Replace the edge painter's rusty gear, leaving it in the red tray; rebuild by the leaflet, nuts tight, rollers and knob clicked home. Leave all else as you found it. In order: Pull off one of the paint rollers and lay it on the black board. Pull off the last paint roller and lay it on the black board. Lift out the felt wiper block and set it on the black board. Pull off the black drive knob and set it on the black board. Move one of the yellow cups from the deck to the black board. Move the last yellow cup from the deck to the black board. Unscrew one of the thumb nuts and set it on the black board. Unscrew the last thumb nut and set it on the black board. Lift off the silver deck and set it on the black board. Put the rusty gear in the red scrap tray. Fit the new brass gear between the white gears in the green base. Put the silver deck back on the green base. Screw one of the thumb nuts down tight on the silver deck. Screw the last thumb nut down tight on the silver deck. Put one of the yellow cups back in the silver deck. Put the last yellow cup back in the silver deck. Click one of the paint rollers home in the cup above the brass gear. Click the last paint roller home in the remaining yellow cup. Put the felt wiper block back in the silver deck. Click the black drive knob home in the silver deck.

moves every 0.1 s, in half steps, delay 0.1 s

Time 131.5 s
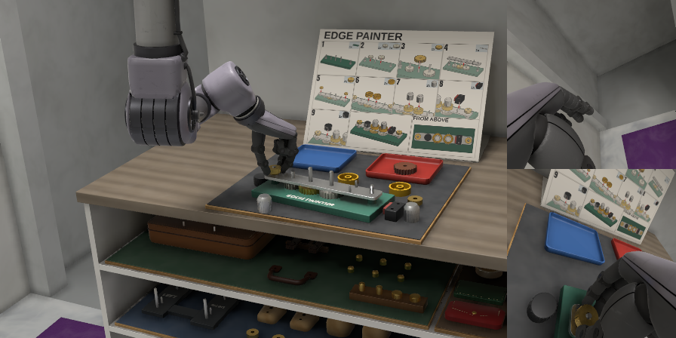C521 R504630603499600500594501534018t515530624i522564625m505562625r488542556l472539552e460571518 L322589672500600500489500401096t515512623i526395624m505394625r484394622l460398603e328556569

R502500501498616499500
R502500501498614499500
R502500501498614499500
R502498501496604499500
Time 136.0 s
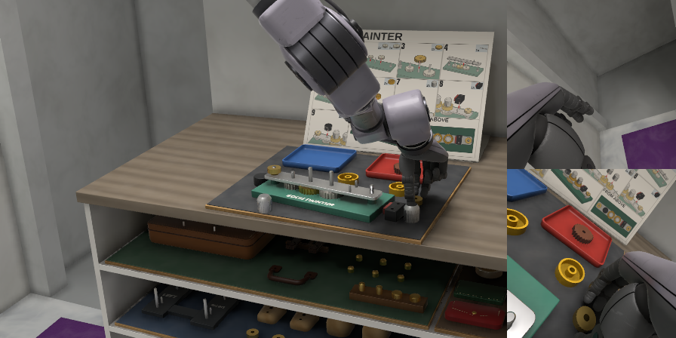C521 R571638574500600500548500588034t515521624i523571625m505570626r489540566l473537559e522548493 L322589672500600500489500401096t515512623i526395624m505394625r484394622l460398603e328556569

R500504500t500504500i500495500m500494500
Rt500504500i500495500m500494500
Rt500504500i499495500m500494500
Rt500504500i499494500m500494500
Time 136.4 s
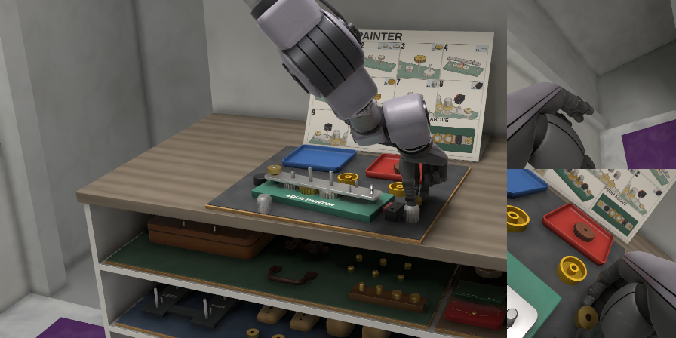C521 R570639574500600500548500587023t515526624i522565626m505563626r489540566l473537559e521549494 L322589672500600500489500401096t515512623i526395624m505394625r484394622l460398603e328556569

Ri500498499m500497498
R500500500t501512497i500495498m500495497r500500498l500501498
Rt502521494i499492497m500492496r500500497l500500497
Rt503522493i499490497m500491496r500500497
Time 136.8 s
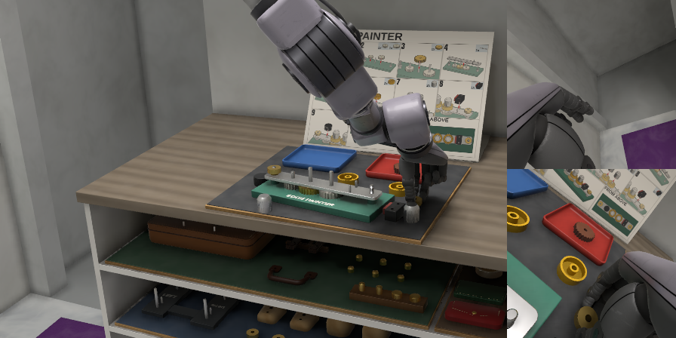C521 R570639574500600500548500587019t514528624i522563625m505561625r489540564l473538558e521549494 L322589672500600500489500401096t515512623i526395624m505394625r484394622l460398603e328556569

Rt503522493i499488497m500489496r500500497l500500498
Rr500500497l500500498
R502498501i499488496r500500497l500500498
R502494501m500489495r500501497l500500498
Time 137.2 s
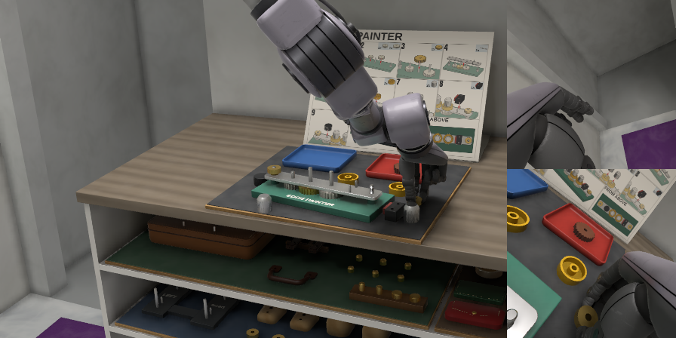C521 R571639574500600500548500587018t514528624i522563626m505560626r489540560l473537555e521549494 L322589672500600500489500401096t515512623i526395624m505394625r484394622l460398603e328556569

R500488500
R500482500500496500500r500501498l500501498
R498476499500474500500
R498472499500450500500r500501498l500501498
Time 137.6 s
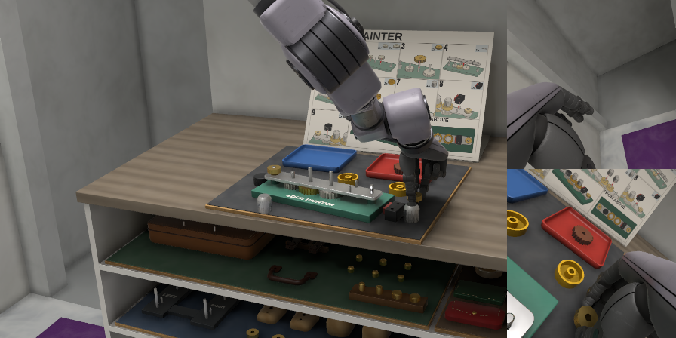C521 R570636574500600500543500590018t514528624i522563625m505560625r488542557l473538553e524546493 L322589672500600500489500401096t515512623i526395624m505394625r484394622l460398603e328556569

R496466499500434500500
R490466498500430500500
R484466498500430500500r500501499l500501499
R474466496499422502500
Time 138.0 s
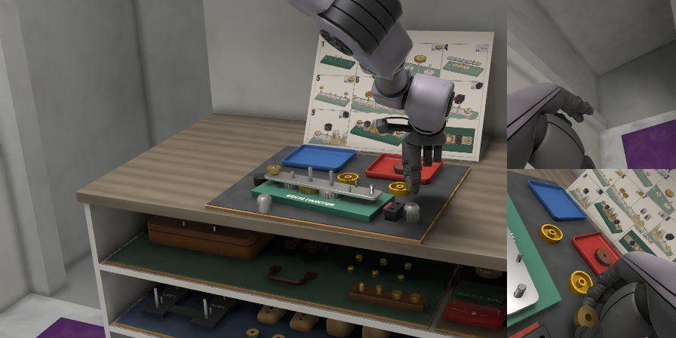C521 R568630574501600500497500600018t514528624i522563625m505560625r488543556l473539551e536533494 L322589672500600500489500401096t515512623i526395624m505394625r484394622l460398603e328556569

R465462495499410502500
R455464495501400503500
R445472492501394503500
R441482492499390504500
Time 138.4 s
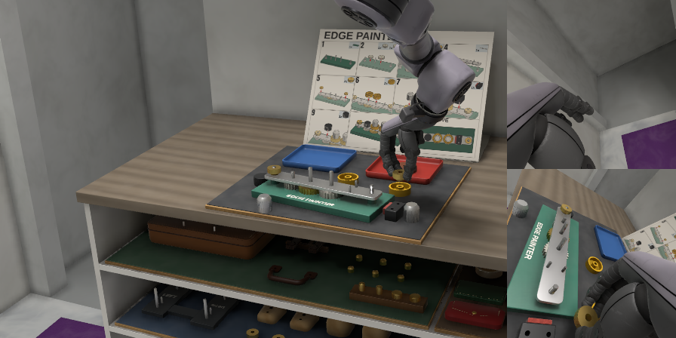C521 R561624573501600501442500581018t514528624i522563625m505560625r488543555l472540551e540528499 L323589672500600500489500401096t515512623i526395624m505394625r484394622l460398603e328556569

R443490491497390501500
R453496493499404502500
R466504493499426502500
R480508496497452501500
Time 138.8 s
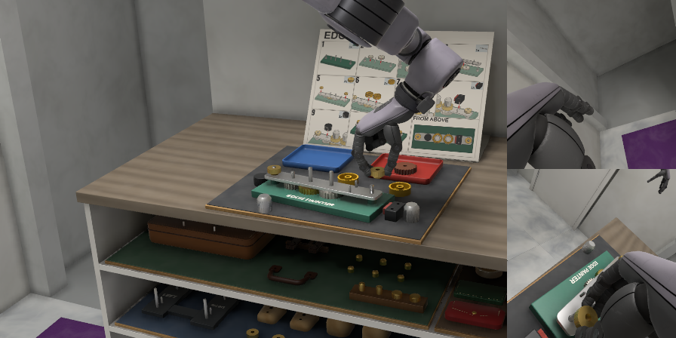C521 R551622571500600501403500525018t514528624i522563625m505560625r488543555l472540551e537536507 L322589672500600500489500401096t515512623i526395624m505394625r484394622l460398603e328556569

R489510500497476501500
R498510499
hold
hold
